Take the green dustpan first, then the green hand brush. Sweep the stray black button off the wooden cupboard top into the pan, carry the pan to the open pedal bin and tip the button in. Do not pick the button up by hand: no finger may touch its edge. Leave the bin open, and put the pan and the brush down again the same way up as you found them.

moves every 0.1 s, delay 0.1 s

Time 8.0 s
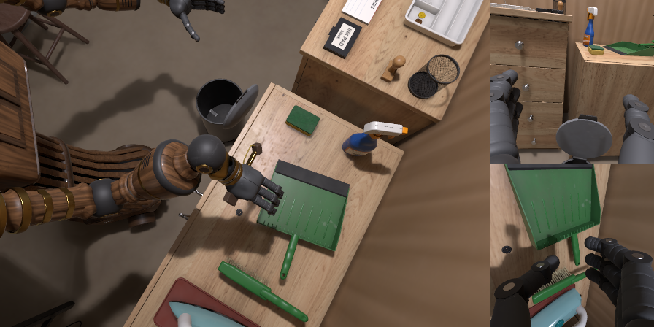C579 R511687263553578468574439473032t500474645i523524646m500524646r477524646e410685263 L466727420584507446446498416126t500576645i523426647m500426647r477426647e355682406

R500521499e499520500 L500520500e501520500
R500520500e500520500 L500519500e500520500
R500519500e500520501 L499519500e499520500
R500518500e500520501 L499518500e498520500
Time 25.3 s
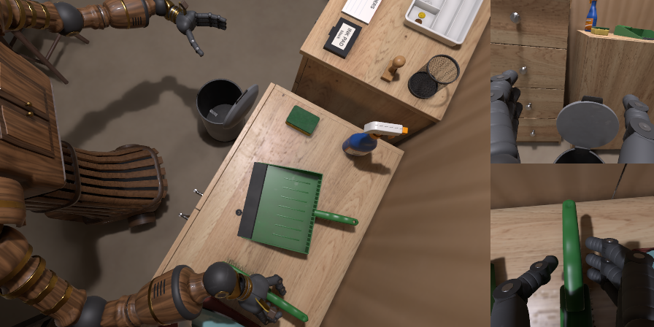C579 R520719196561570464450500413031t500474645i523524646m500523647r477525646e404692191 L465748420584507446446498416126t500576645i523426647m500426647r477426647e354705407

Rt500505500i500496500m500495500r500496500
Rt500505500i500496500m500495500r500496500
Rt500505500i500496500m500495500r500496500
Rt500505500i500496500m500495500r500496500
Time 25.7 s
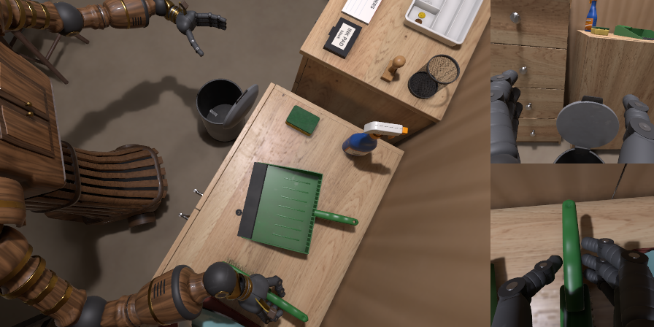C579 R520719196561570464450500413022t500479645i523520646m500518647r477521646e404692191 L465748420584507446446498416126t500576645i523426647m500426647r477426647e354705407

Rt500505500i500496500m500499500r500496500
Rt500500499i500496500r500496500
Rt500499499i500496500r500496500
Rt500503499i500500499m500498499r500501500
